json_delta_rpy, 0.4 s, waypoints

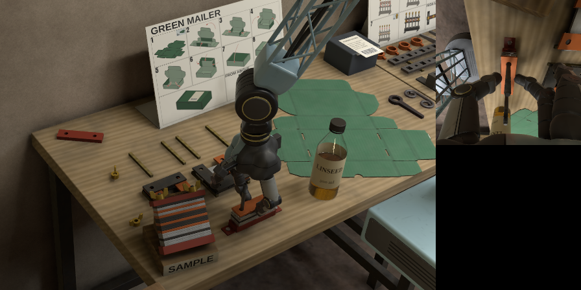R 415 295 58, -1 -11 -99, 100 1 -1, 24, tips 0 -26 175, 30 97 176, 0 22 177, -30 97 175. Base. Camera -396 1070 1030, 62 -51 -60, -58 -81 8

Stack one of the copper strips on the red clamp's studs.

{"arm": {"position": {"x": -0.2, "y": 0.1, "z": 0.4}, "rotation": {"roll": 0.2, "pitch": -0.1, "yaw": 0.2}, "grip": 0.18, "thumb": {"thumb_x": 0.0, "thumb_y": -1.6, "thumb_z": 0.2}, "index": {"index_x": 0.0, "index_y": 0.4, "index_z": -0.2}, "middle": {"middle_x": 0.0, "middle_y": 1.0, "middle_z": 0.0}, "ring": {"ring_x": 0.0, "ring_y": 1.6, "ring_z": -0.1}}, "base": {"forward": 0.3, "left": 0.0, "turn_left": 0.0}}
